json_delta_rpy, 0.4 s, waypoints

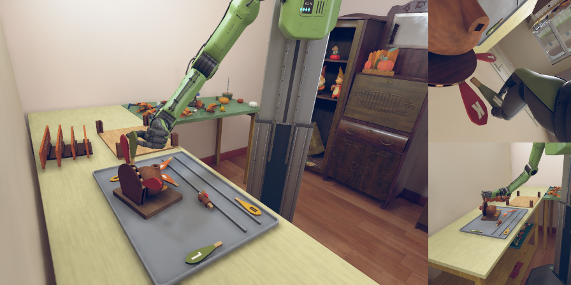R 460 -466 235, 86 -44 25, 49 85 -19, 17, tips 15 25 124, 15 68 125, 6 45 62, -10 43 56. Base. Camera 1057 -160 495, -92 -13 -37, -16 98 6

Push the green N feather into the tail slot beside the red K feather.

{"arm": {"position": {"x": 0.6, "y": -1.1, "z": -4.1}, "rotation": {"roll": 0.4, "pitch": 0.4, "yaw": -0.5}, "grip": 0.02, "thumb": {"thumb_x": 2.5, "thumb_y": 24.7, "thumb_z": -7.9}, "index": {"index_x": 3.9, "index_y": -24.8, "index_z": -8.8}, "middle": {"middle_x": 0.0, "middle_y": -0.8, "middle_z": 0.7}, "ring": {"ring_x": 0.0, "ring_y": -0.8, "ring_z": 0.7}}}
